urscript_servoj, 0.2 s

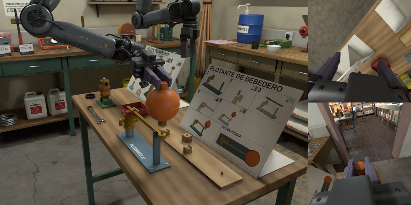R joints -15 34 -40 107 70 -25 21, 427 -372 302, 83 -49 -26, -51 -86 1, 26. L joints -23 8 -17 131 1 -106 18, 272 170 283, 0 0 -100, 0 -100 0, 94. Torso joints 700. Base. Camera 762 -988 510, -47 80 -36, 86 51 0
servoj([-0.2580, 0.5876, -0.6900, 1.8699, 1.2193, -0.4301, 0.3618]) # right
rq_move(183) # right
servoj([-0.4059, 0.1333, -0.2938, 2.2791, 0.0099, -1.8530, 0.3124]) # left
rq_move(0) # left
set_torso([0.700])
set_base([0.000, 0.000, 0.0000])

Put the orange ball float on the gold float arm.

servoj([-0.2707, 0.5751, -0.6721, 1.8531, 1.1954, -0.4029, 0.3709]) # right
rq_move(255) # right
set_base([0.000, 0.000, -0.0002])
